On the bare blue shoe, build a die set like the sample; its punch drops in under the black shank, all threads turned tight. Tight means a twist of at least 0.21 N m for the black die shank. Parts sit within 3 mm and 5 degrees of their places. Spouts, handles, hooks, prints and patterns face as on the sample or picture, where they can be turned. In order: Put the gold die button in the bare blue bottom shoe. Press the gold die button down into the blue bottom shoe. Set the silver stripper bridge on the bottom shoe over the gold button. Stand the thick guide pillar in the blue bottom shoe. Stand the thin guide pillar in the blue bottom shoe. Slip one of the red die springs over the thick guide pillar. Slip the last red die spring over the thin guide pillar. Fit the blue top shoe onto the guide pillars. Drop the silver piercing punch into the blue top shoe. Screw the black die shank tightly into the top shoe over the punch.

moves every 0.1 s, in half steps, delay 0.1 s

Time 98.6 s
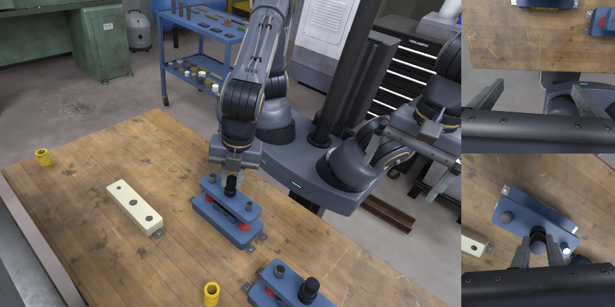C540 R510623370500600501599500484024e530528437 L584586343500600500432500573110e649529386

hold
R502498503500490500500e507500500
R500498504500450500500e505500501
R500498504500410500500
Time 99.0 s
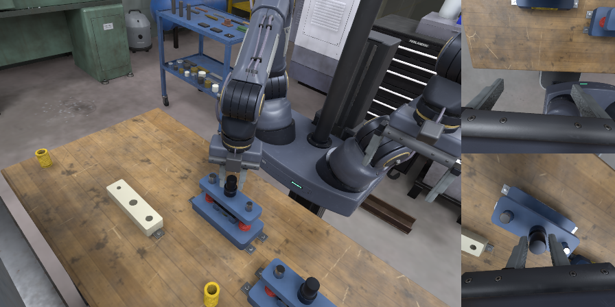C540 R511623370501600501600499491033e530528437 L584586343500600500432500573110e649529386

R499498503500392500500
R499498503499388498500
R499498503499386498500
R500500504498386501500
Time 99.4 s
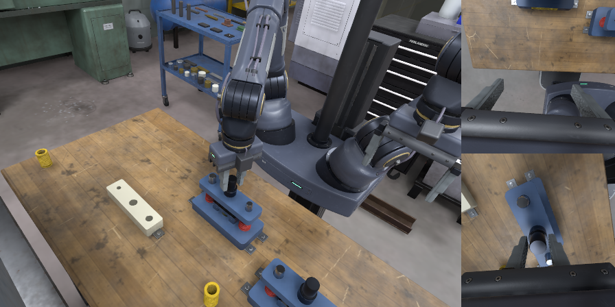C540 R511623370501600501583499556033e526529438 L584586343500600500432500573110e649529386

R502500503498386501500
R501498502500388500500
R499498503500388500500
R499498503500390500500
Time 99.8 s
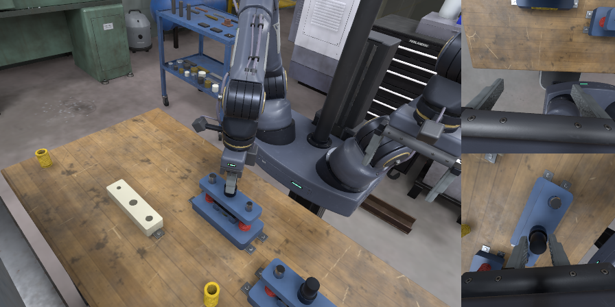C540 R511623370500600501512499599033e519530440 L584586343500600500432500573110e649529386

R500498504500390500500
R501500502500388500500
R501500502500388500500
R501500502500390500500
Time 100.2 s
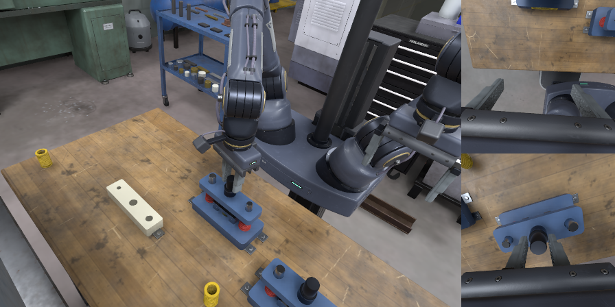C540 R511623370500600500435500576033e513531441 L584586343500600500432500573110e649529386

R500498504500390500500
R500500504500388500500
R501500502498390501500
R501498502498390501500
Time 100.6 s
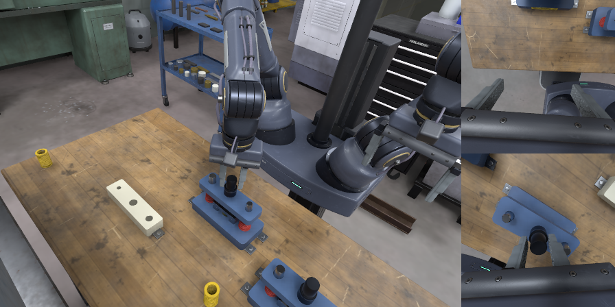C540 R511623370500600500400500503033e507533442 L584586343500600500432500573110e649529386

R501498502500390500500
R499500503500390500500
R499500503500388500500
R502498503500386500500
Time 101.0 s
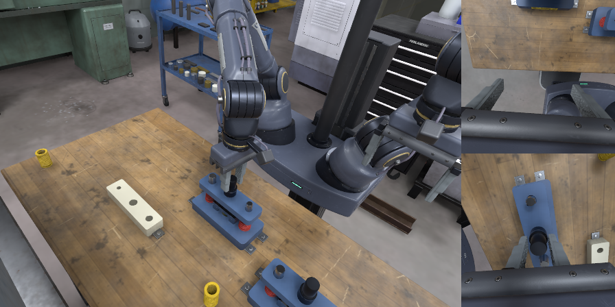C540 R511623370500600499430500429033e501536443 L584586343500600500432500573110e649529386

R502498503498390501500e469520502
R501500502498390501500
R499500503500390500500
R499498503500398500500
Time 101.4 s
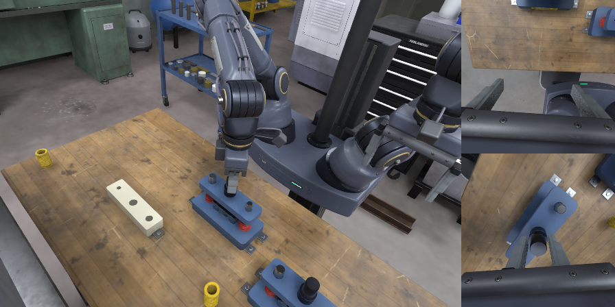C540 R511623370500600499505499400033e495540444 L584586344500600500432500573110e649529386

R502498503500442500500
R502500503500480500500
R501500502
hold
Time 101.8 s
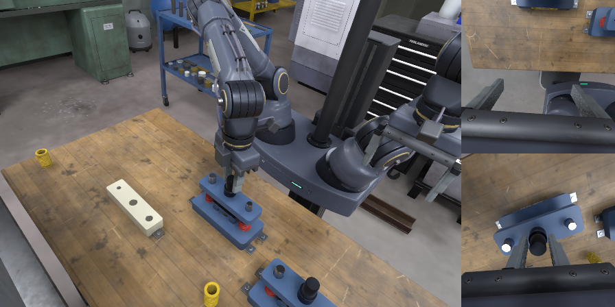C540 R511623370501600500552500414033e492543444 L584586344500600500432500573110e649529386

R501498502498500501467
hold
hold
hold
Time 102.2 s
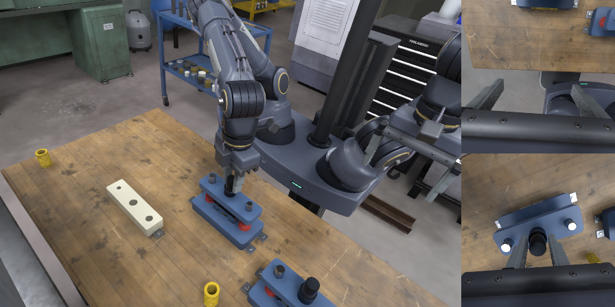C540 R511623370500600499552499414033e492543444 L584586344500600500432500573110e649529386

hold
hold
R501498502500512500500
R501498502500552500500
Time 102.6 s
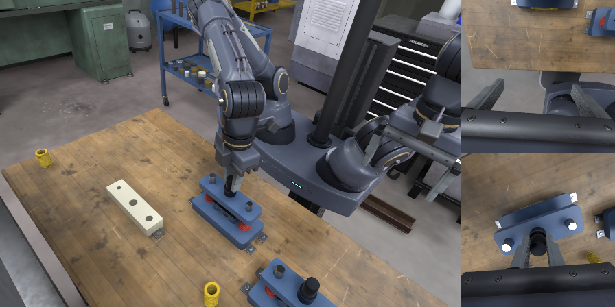C540 R511623370500600500552499414024e492543444 L584586344500600500432500573110e649529386

R501498502500590500500
R501498502500608500500
R499498503500612500500
R499498503500612500500
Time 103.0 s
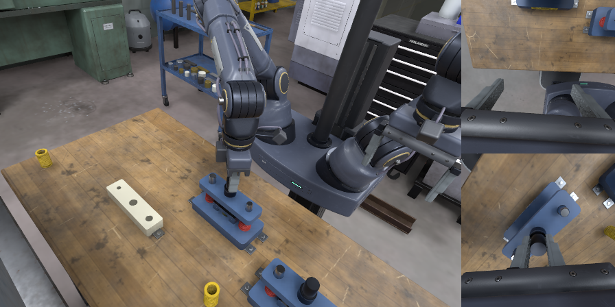C540 R511623370500600499488499401024e498539443 L584586343500600500432500573110e649529386

R499498503500612500500
R500498504500610500500
R500498504500610500500
R500498504499610498500e520488498
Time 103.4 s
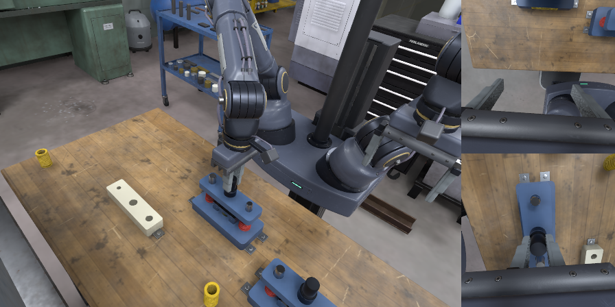C540 R511623370499600500424499435024e502536443 L584586343500600500432500573110e649529386

R501498506499612498500
R501498506500610500500
R501498506500610500500
R503498505500612500500
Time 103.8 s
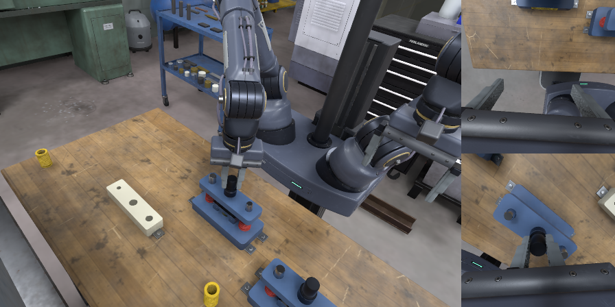C540 R510623370499600500401499511024e508533442 L584586343500600500432500573110e650529386

R503498505502612499500
R503498505501614497500
R505498504500614500500
R505498504500612500500
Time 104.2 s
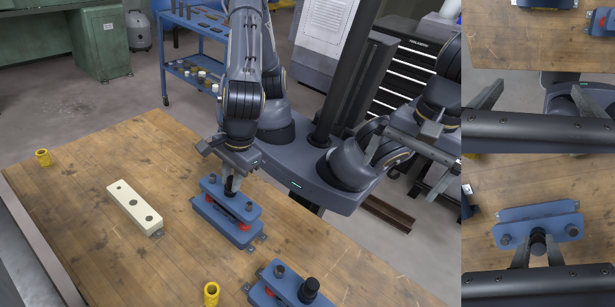C540 R510623370499600500441499581024e514531441 L584586343500600500432500573110e650529386

R505498504500610500500
R506498503500610500500
R506498503499610498500
R505498501499612498500
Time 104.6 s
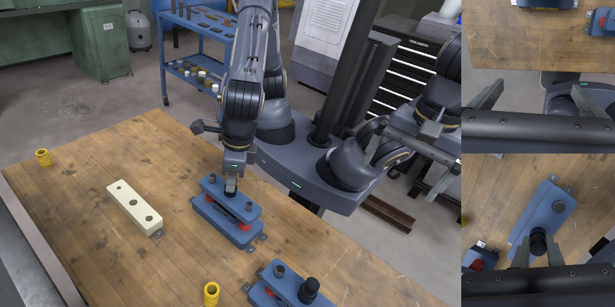C540 R510623370500600500531500595024e522529439 L584586344500600500432500573110e649529386

R505498501499612498500
R505498501499614498500
R504498500500608500500e525500492
R504498500500612500500
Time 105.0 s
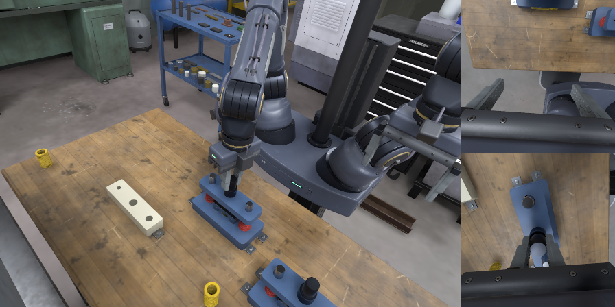C540 R510623371500600501586499550024e527528438 L584586344500600500432500573110e649529386

R504498500500602500500e546500484
R504498500500562500500
R503498501498518501500
hold
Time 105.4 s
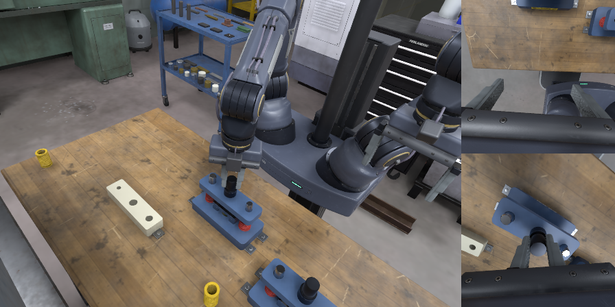C540 R511623371501600501599500485024e534528435 L584586344500600500432500573110e649529386

hold
R503498501500500500510
R502498499500500500509
hold
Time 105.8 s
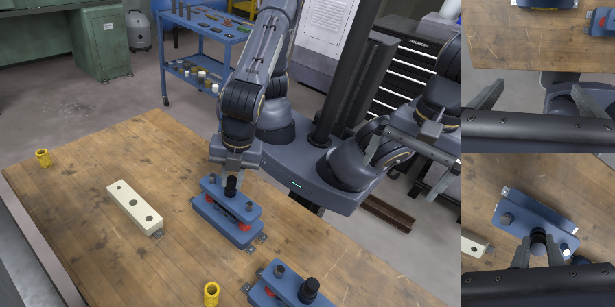C540 R510623371501600501599499483024e535528435 L584586344500600500432500573110e649529386

hold
R502500503500488500500e507500500
R502500503500448500500e504500500
R500500504500408500500
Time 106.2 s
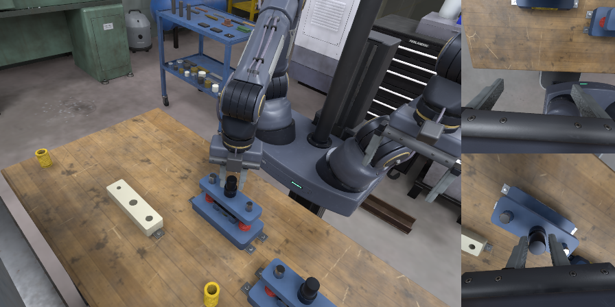C540 R511623370501600501600499499033e535528435 L584586343500600500432500573110e649529386

R500498504500390500500
R500498504500388500500
R499498503500388500500
R499500503500390500500
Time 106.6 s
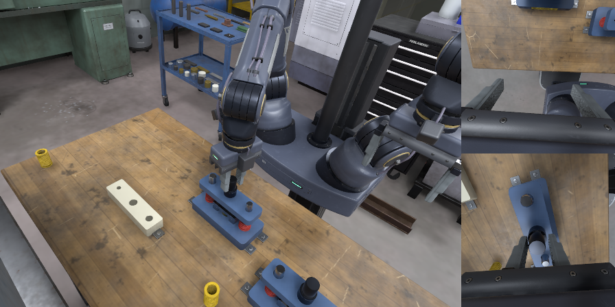C540 R511623370500600501569499573033e528528437 L584586343500600500432500573110e649529386

R499498503499388498500
R502498503500388500500
R502498503500390500500
R501500502500388500500
